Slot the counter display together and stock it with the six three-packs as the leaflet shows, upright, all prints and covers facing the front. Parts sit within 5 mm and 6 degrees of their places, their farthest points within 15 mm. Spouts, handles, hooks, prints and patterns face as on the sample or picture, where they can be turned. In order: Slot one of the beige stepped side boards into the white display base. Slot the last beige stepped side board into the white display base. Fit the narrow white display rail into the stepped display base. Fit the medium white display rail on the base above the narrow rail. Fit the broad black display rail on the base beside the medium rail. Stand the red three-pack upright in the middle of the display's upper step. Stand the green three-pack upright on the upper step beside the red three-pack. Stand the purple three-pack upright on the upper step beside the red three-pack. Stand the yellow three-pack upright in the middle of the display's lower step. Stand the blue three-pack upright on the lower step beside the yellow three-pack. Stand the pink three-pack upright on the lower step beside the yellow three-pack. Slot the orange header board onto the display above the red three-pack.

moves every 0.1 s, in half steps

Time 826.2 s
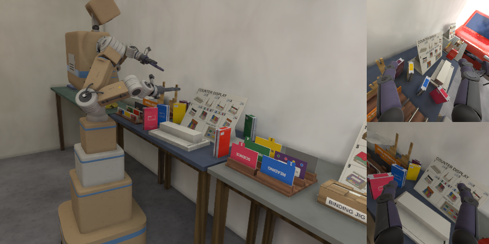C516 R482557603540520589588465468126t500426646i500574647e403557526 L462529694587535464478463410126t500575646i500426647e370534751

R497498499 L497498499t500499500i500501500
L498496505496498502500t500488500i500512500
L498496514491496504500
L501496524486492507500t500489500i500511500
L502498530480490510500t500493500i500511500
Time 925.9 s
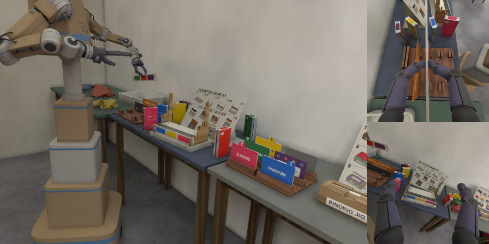C516 R429514564573520566568465436126t500426646i500574647e324508518 L429550734546572448425500434000t500506645i500492646e345480768

hold
hold
B504496495
B511489486
B519481476
B525473467
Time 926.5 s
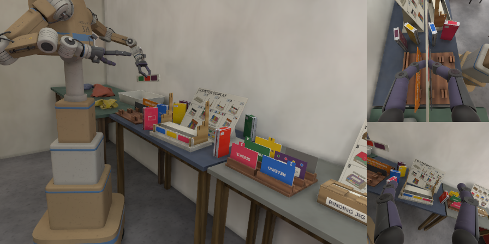C516 R431513555576520562565465432126t500426646i500574647e325508515 L440550725544572446422501438000t500506645i500492646e355480764

B532465459
Lt500471480 B537459452
B542454445
B544452442
B545450440
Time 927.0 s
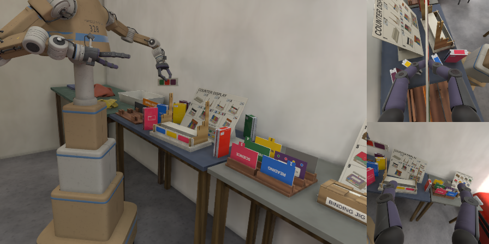C516 R440514518586520547551465421126t500426646i500574647e326508500 L480550683532572439411500454000t500506645i500492646e401480740

B546448439
B545450440
B543452442
B538457448
B535462454
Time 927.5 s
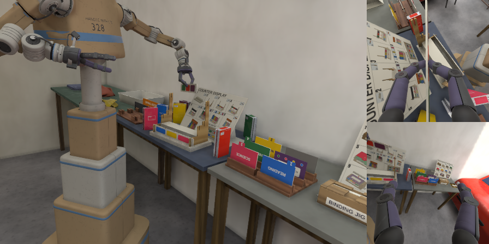C516 R439514477594520528533465412126t500426646i500574647e324508484 L513550631519572434404500473000t500506645i500492646e448479702

B529469462
B522476472
B515484481
B507493490
hold
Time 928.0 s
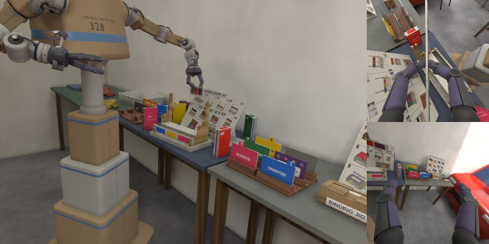C516 R437514462596520521526465410126t500426646i500574647e322507477 L522550609514572432402500481000t500506645i500492646e466479682

hold
L499498503
hold
hold
hold
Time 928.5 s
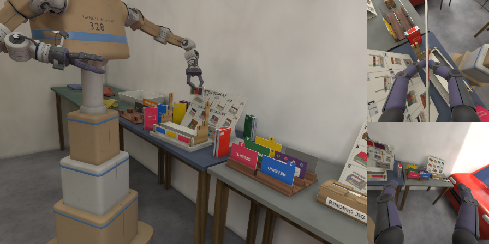C516 R437514463596520520526465410126t500426646i500574647e323508476 L522550610514572432402500481000t500506645i500492646e466480682

hold
hold
hold
hold
L487510493507496501500
